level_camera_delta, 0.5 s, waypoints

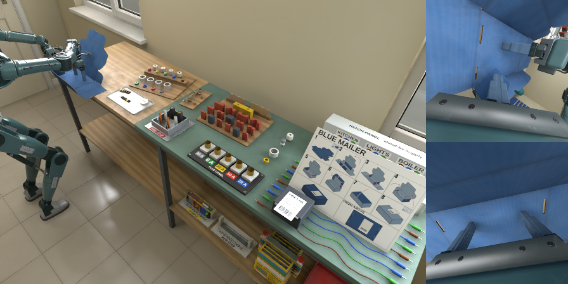R -860 974 1708, -5 100 -6, 74 0 -67, 99. L -987 936 1737, 54 67 -50, 48 -74 -47, 0. Base. Camera 1810, 1 67 74, 100 -1 0

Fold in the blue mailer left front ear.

R500514497499499501501 L485499525502498502500 B500499500
